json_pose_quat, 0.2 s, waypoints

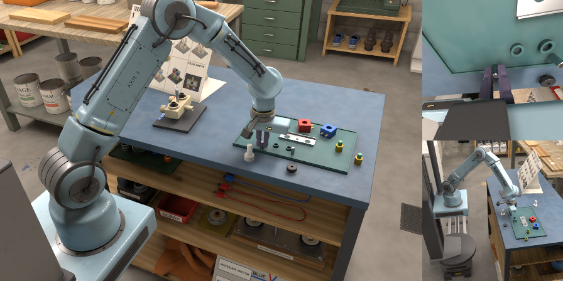R 495 -290 31, -1 0 -100, 8 -100 0, 8. Base. Camera -338 -541 675, 72 36 -59, 42 -90 -3
{"arm": {"position": [0.495, -0.290, 0.031], "rotation": [0.001, 0.999, 0.038, -0.005], "gripper": 0.008}, "base": [0.000, 0.000, 0.000]}

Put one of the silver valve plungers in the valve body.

{"arm": {"position": [0.495, -0.289, 0.043], "gripper": 0.000}}
